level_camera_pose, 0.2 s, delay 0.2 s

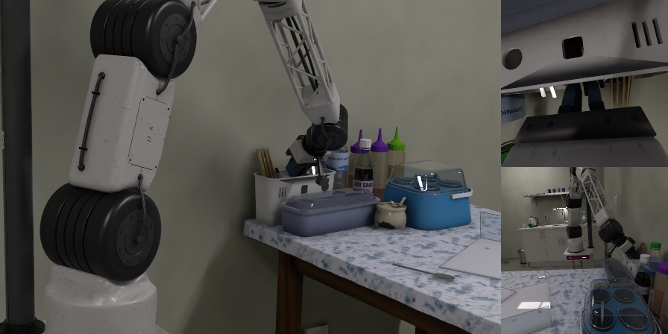R 132 427 2151, -39 72 57, -82 0 -57, 13. Camera 558, 1 19 98, 100 -4 0
R533607788461572557418500443013

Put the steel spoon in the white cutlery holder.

R533604787461572557418500443018
